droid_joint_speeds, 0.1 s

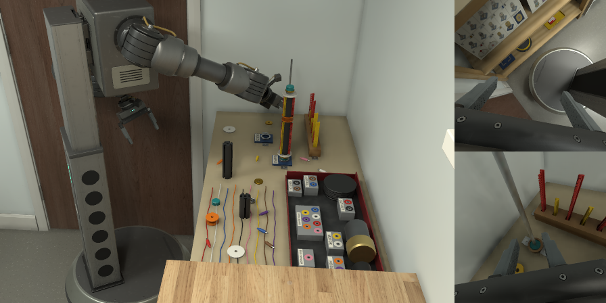R joints 64 8 -99 68 -14 -47 -77, 704 -3 875, 77 18 -61, 22 -98 0, 40. L joints -29 29 -68 136 54 -60 107, 134 105 807, 30 -34 -89, -95 -18 -25, 110. Torso joints 822. Base. Camera -273 -1612 1814, 35 77 -53, 91 -41 1

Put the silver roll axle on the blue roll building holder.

[0.00, -0.21, 0.01, -0.55, 0.03, 0.34, -0.08, 0.64, -0.02, -0.03, 0.01, 0.00, 0.03, 0.01, -0.06, 0.00, 0.000, 0.000, 0.000, 0.00]
